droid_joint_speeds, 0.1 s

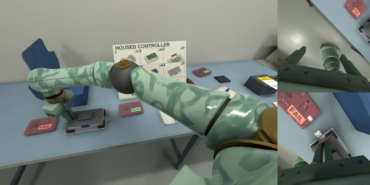R joints 96 -2 -99 45 123 -98 40, 609 -19 54, 0 -1 -100, 59 -80 1, 8. L joints 127 52 -101 110 147 -115 96, 456 241 243, 0 0 -100, 0 -100 0, 110. Torso joints 274. Base. Head -39 41. Camera 157 -53 496, 58 -47 -66, -63 -78 0

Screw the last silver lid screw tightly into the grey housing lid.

[0.08, -0.02, -0.20, -0.02, 0.16, 0.11, 2.16, 1.00, 0.01, 0.01, 0.00, 0.01, 0.00, 0.00, 0.00, 0.00, 0.000, 0.000, 0.000, 0.00, 0.00, 0.00]
